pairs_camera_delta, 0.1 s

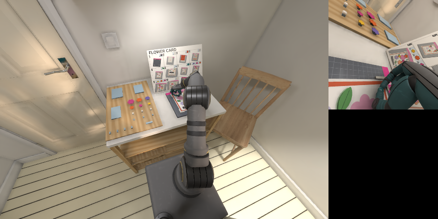R 80 -105 825, -4 63 78, -90 -37 25, 2, tips 15 26 90, 16 45 92, 6 37 55. Base. Head -18 50. Camera 579, 0 -64 -77

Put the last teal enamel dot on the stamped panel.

position x=+0 y=+1 z=+1 grip=+1 thumb thumb_x=+0 thumb_y=-1 thumb_z=+0 index index_x=+0 index_y=+1 index_z=+0 middle middle_x=+0 middle_y=+0 middle_z=+0 | base forward=+0 left=+0 turn_left=+0.0 | head pan=+0.1 tilt=+0.0
